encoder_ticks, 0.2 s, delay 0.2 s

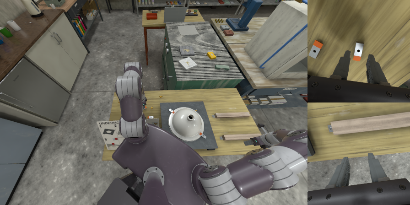R joints 34 73 -3 73 0 37 105, 480 -469 154, 0 0 -100, 65 -76 0, 42. L joints 38 45 54 77 3 5 -69, 316 386 69, 0 0 -100, 47 88 0, 38. Torso joints 919. Base. Head 34 60. Camera -2 37 941, 41 28 -87, 56 -83 0
2433,2877,2015,2880,2048,2468,3247,42,2479,2560,2658,2919,2081,2099,1268,38,919,0,0,2048,2439,2734

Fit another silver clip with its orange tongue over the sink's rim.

2433,2877,2015,2880,2048,2468,3247,42,2479,2663,2654,2837,2093,2083,1256,38,919,0,0,2048,2438,2733
